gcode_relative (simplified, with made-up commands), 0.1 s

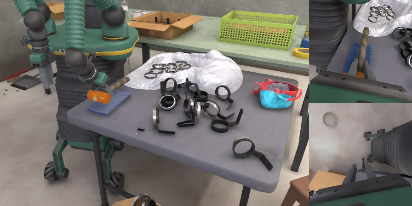R 372 3 733, 0 0 -100, -100 -8 0, 30. L 300 234 682, -59 13 -79, 22 98 1, 21. Base. Camera 1271 682 1211, -85 -20 -49, -23 97 -1

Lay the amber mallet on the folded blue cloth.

T2 G91 G1 X-1.0 Y-0.1 Z-4.0 A0.0 B0.0 C0.0 S0.2
